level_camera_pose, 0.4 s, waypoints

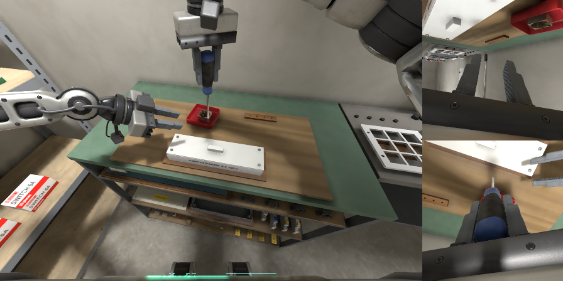R -10 185 352, 0 100 0, -95 0 -32, 29. L -100 301 325, 76 54 35, -31 -16 94, 32. Base. Head 0 50. Camera 449, 0 77 64, 100 0 0
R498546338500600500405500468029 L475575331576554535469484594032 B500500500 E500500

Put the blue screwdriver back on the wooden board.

R498546338500600500461500408000 L484571332583532545456489589032
